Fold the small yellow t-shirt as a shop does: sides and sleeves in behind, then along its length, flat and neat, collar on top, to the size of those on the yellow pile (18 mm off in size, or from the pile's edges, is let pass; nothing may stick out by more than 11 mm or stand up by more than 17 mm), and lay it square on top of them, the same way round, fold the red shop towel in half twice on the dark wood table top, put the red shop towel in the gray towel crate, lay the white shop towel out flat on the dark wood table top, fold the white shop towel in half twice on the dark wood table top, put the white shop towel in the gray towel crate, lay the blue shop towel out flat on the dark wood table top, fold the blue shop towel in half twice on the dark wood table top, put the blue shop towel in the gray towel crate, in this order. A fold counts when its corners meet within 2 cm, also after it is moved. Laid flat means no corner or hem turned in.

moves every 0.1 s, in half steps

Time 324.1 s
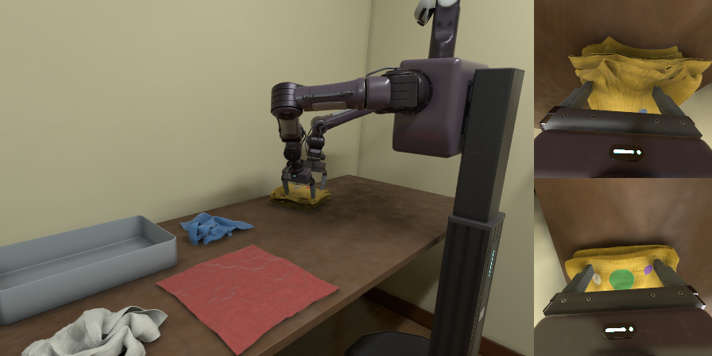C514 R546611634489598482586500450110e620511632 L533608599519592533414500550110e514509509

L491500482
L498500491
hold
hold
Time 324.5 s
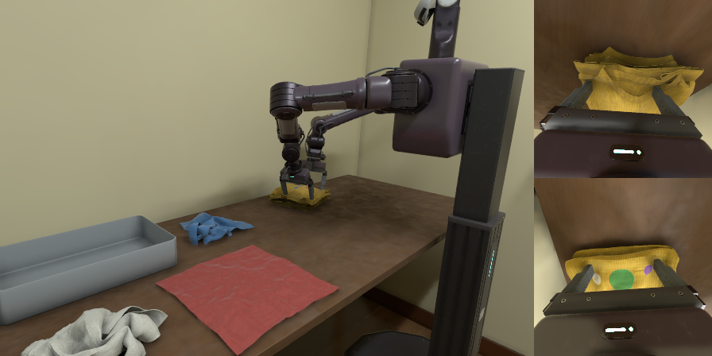C514 R546611634490598482586500450110e620511632 L531608596519593533414500550110e513509507

hold
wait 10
L499500494
L496500489
L493500484
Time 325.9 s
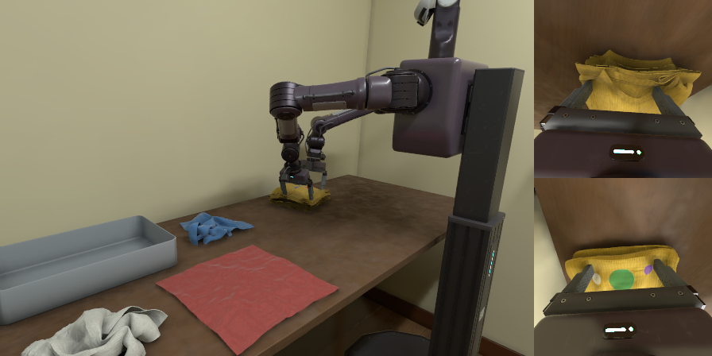C514 R546611634490598482586500450110e620511632 L531608595519593533414500550110e513508506

L493498482
L493498482
L493498484
L494498489
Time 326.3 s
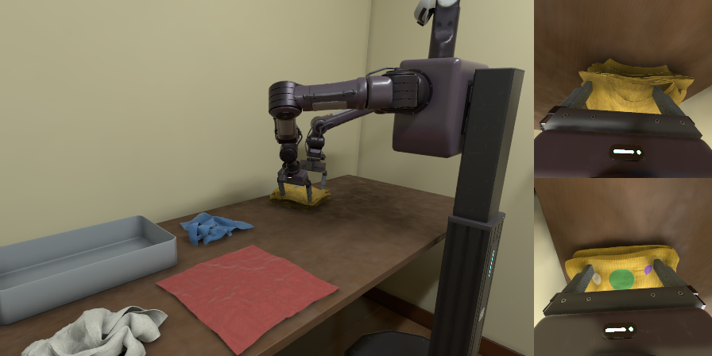C514 R546611634490598482586500450110e620511632 L529608592519593533414500550110e512508502

L496496491
L495488493e500488502
L495480495
L495474495
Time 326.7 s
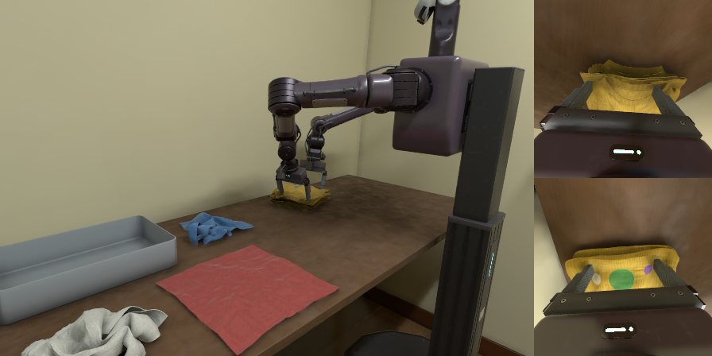C514 R546611634490598482586500449110e620510632 L527605590519593533414500550110e512506501

L495470493
L491462494
L485456495
L480450496
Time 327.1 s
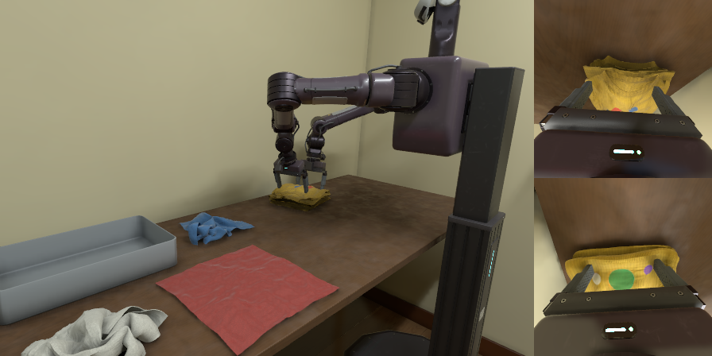C514 R546611634490598482586500449110e620510632 L524597589519593533414500550110e511502497

L476446495
L478454496
L484464499
L492480498
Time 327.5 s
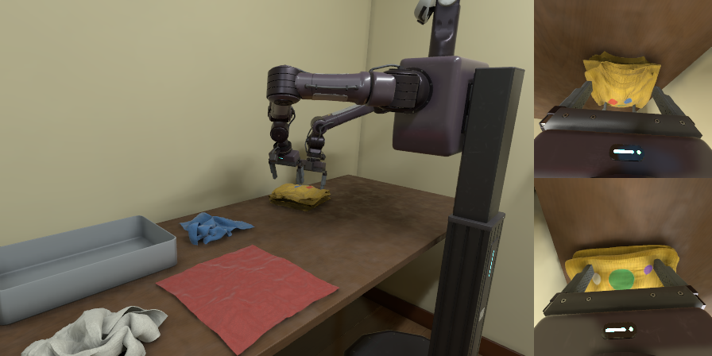C514 R546611634490598482586500449110e620510632 L519588588519593533414500550110e511498495

hold
hold
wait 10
R504500501 L502498500
R506502503
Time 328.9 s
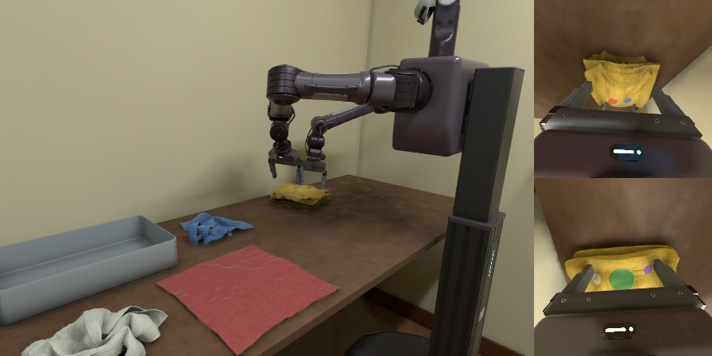C514 R546611634490598482586500450110e620510632 L519588588519593533414500550110e511498495

R507502505
R509502506
R507502505
R507502505
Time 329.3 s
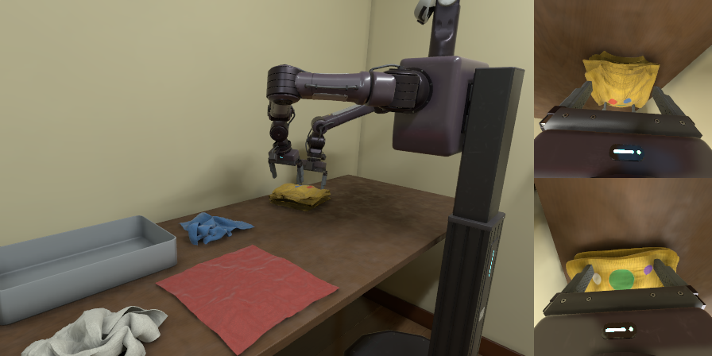C514 R547611636489598482586500450110e621510632 L519588588519593533414500550110e511498495

hold
hold
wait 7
R506478503
R506454503500500500497
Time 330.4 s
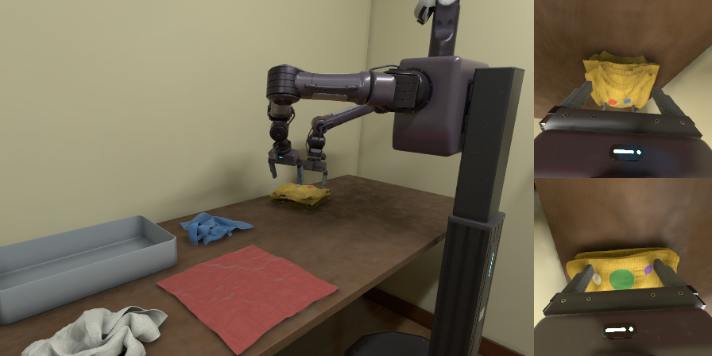C514 R547610636490598482586500450110e621509633 L519588588519593533414500550110e511498495

R504444501500504500500
R502446498500510500490
R502460500500520500493
R500476500500528498488
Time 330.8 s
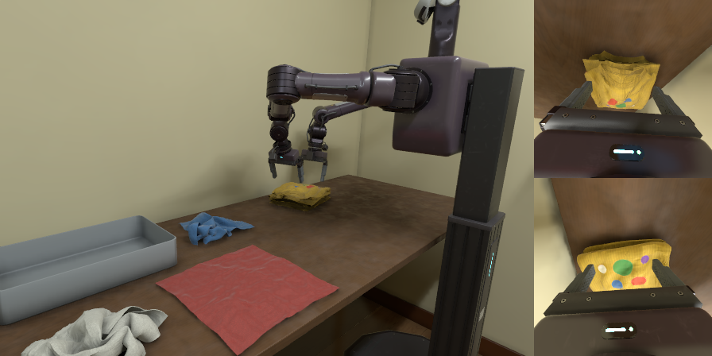C514 R547599636488598483582500443100e625504635 L519588588519593533414500550110e511498495

R502484500500532498500
R500484500500532498492
R499486504500532498500
R499488504500532500488
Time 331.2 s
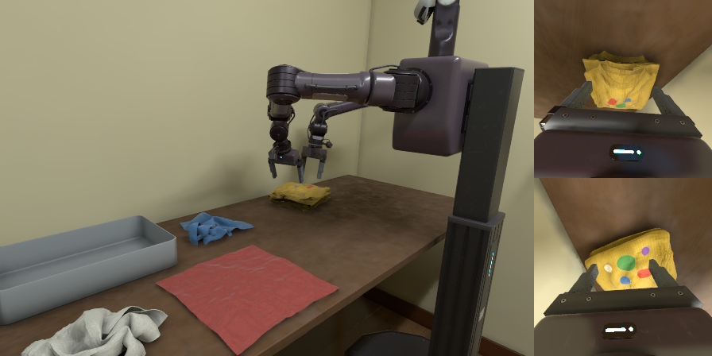C514 R546596637486598487566499424092e627504637 L519588588519593533414500550110e511498495

R499488504500532500500
R497488504500532498495
R495488503500530498500
R497490504500530498494
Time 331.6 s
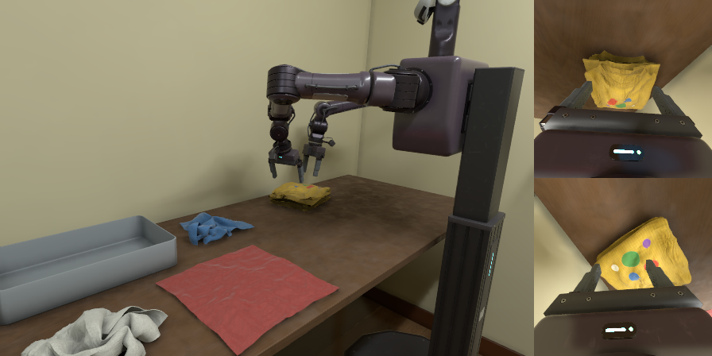C514 R545594638484598491545499411082e628505637 L519588588519593533414500550110e511498495

R497492506500532498500
R497492506500532500495
R495492507500532500500
R495492507500532498495
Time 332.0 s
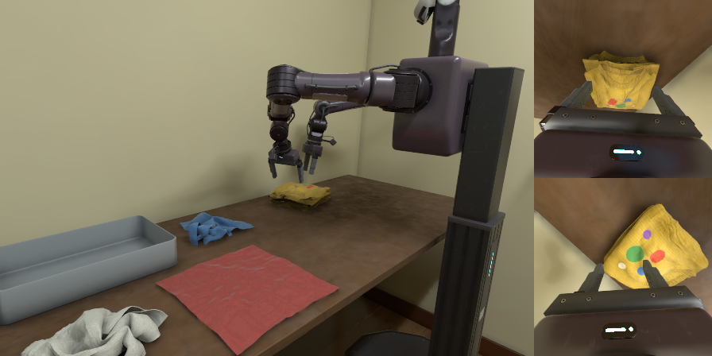C514 R544592640483598495522499403071e627506637 L519588588519593533414500550110e511498495

R495494507500530498500
R493494507500530500495
R494494509500532498500
R494494509500532498494
